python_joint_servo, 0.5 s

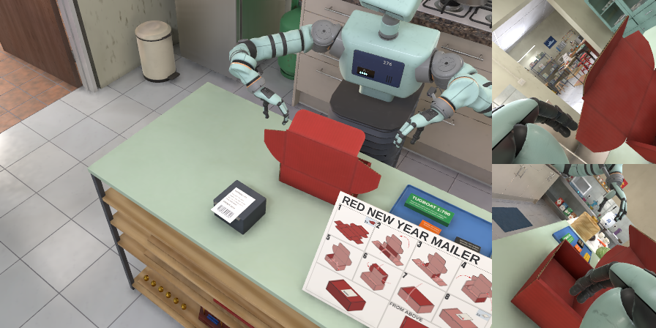R joints 70 67 -28 92 144 -93 -17, 551 -206 151, 4 20 -98, 12 97 20, 59, tips 12 3 104, 18 75 105, 4 76 105. L joints 74 78 -24 113 103 -78 47, 568 209 249, 28 -17 -95, -82 48 -32, 61, tips 12 -4 105, 18 -77 105, 4 -79 105. Torso joints 142. Base. Camera 1605 275 1102, -61 -34 -71, -50 87 1
right.servo_j([1.221, 1.175, -0.497, 1.598, 2.520, -1.632, -0.298])
right.gripper.move(0.059)
right.move_thumb(0.012, 0.003, 0.104)
right.move_index(0.018, 0.075, 0.105)
right.move_middle(0.004, 0.076, 0.105)
left.servo_j([1.296, 1.359, -0.422, 1.976, 1.789, -1.363, 0.818])
left.gripper.move(0.061)
left.move_thumb(0.012, -0.004, 0.105)
left.move_index(0.018, -0.077, 0.105)
left.move_middle(0.004, -0.079, 0.105)
torso.move(0.142)
base.move(0.000, 0.000, 0.000)

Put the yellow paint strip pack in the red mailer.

right.servo_j([1.216, 1.184, -0.493, 1.593, 2.536, -1.641, -0.301])
right.gripper.move(0.060)
right.move_thumb(0.013, 0.004, 0.104)
left.servo_j([1.252, 1.299, -0.583, 1.731, 1.758, -1.451, 0.762])
left.gripper.move(0.040)
left.move_thumb(0.013, -0.018, 0.104)
left.move_index(0.018, -0.066, 0.105)
left.move_middle(0.003, -0.070, 0.105)
